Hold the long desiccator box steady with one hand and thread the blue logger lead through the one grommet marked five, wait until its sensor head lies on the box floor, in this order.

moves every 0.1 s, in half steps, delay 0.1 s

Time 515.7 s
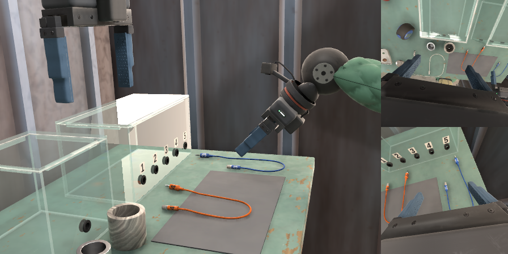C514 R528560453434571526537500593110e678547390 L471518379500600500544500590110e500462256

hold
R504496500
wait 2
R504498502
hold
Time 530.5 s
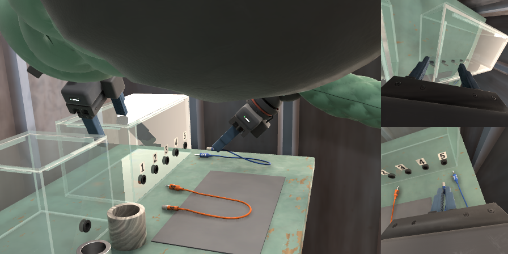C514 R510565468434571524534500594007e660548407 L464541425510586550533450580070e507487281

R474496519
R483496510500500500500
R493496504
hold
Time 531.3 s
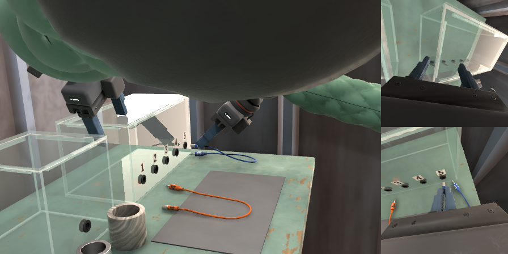C514 R504564472434571524534500594007e655547410 L464541425510586550533450580070e507487281

hold
hold
hold
hold
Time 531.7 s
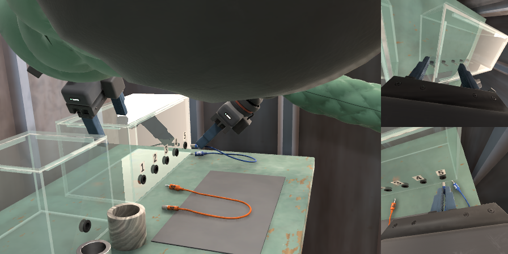C514 R504564472434571524534500594007e655547410 L464541425510586550533450580070e507487281

hold
hold
hold
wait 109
R496498505
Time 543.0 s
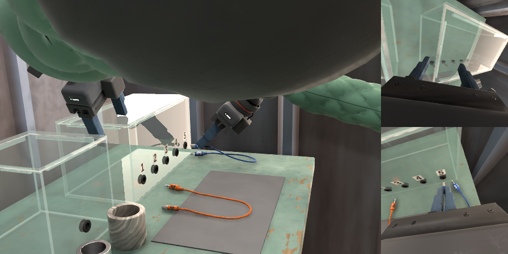C514 R504564472434571524534500594007e655547410 L464541425510586550533450580070e507487281

R491498508
R491498508
R492498507
R493498504
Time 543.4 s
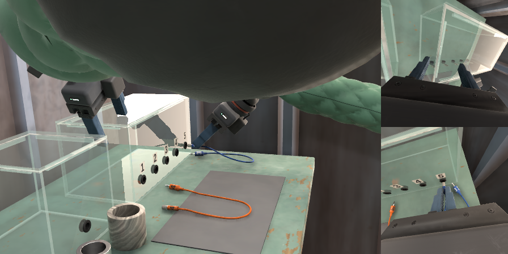C514 R501565473434571524534500594007e653547411 L464541425510586550533450580070e507487281

R493498504
R491498505
R490498506
R488498507
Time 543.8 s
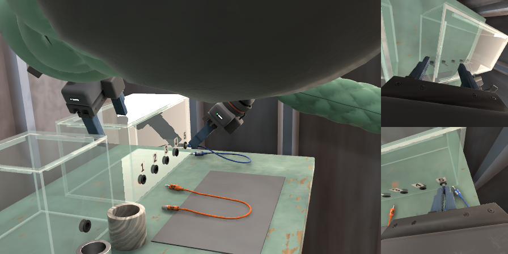C514 R499565474434571524534500594007e651547412 L464541425510586550533450580070e507487281

R490496506
R495496503
hold
hold
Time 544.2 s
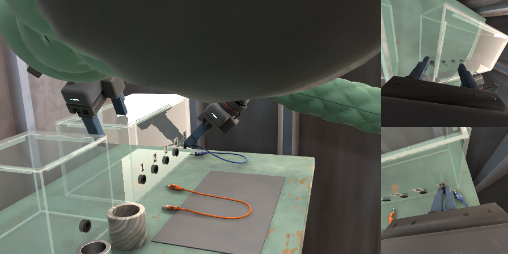C514 R497565475434571524534500594007e649546413 L464541425510586550533450580070e507487281

hold
hold
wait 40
R503498501501500502533
hold
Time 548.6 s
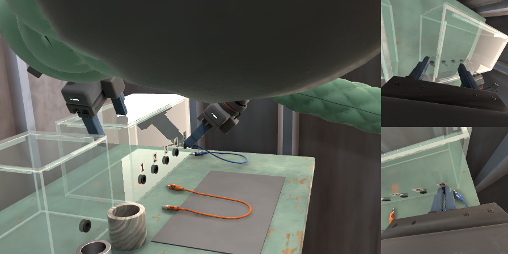C514 R497565475433571524534500594007e649546413 L464541425510586550533450580070e507487281

R503498501500500500500
hold
hold
hold
